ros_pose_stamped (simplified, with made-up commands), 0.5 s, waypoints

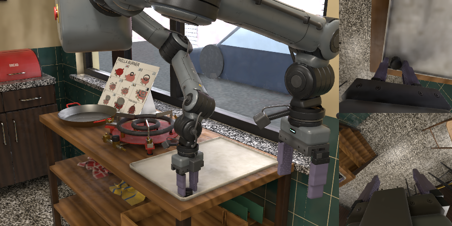R 336 -519 1117, 0 0 -100, 0 -100 0, 94. L 261 -67 877, 0 0 -100, 93 36 0, 38. Base. Camera -124 -1126 1484, 28 91 -30, 95 -30 -1
right_pose: {position: {x: 0.3363, y: -0.5188, z: 1.1171}, orientation: {x: -1.000, y: 0.000, z: 0.000, w: 0.000}}
right_gripper: {position: 0.0940}
left_pose: {position: {x: 0.2608, y: -0.0668, z: 0.8774}, orientation: {x: 0.568, y: 0.823, z: 0.000, w: 0.001}}
left_gripper: {position: 0.0385}
base: {forward: 0.0000, left: 0.0000, turn_left: 0.000}

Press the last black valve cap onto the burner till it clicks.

right_pose: {position: {x: 0.3366, y: -0.5187, z: 1.1174}, orientation: {x: -1.000, y: 0.000, z: 0.000, w: 0.000}}
left_pose: {position: {x: 0.2610, y: -0.0666, z: 0.8710}, orientation: {x: 0.569, y: 0.823, z: 0.001, w: -0.001}}
left_gripper: {position: 0.0005}
